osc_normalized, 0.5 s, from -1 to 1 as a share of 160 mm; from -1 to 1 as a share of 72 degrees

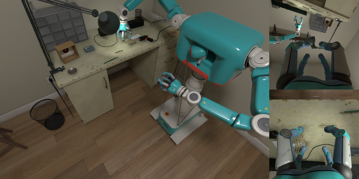R 300 -617 877, -1 0 -100, 71 -71 -1, 75, tips 0 -44 123, 44 0 123, 0 44 123, -44 0 123. L 415 -21 934, 16 -99 -3, 49 11 -87, 40, tips 0 27 123, 26 0 123, 0 -27 123, -27 0 123. Camera 881 372 1540, -37 -52 -77, -82 57 1

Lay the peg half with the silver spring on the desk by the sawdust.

done
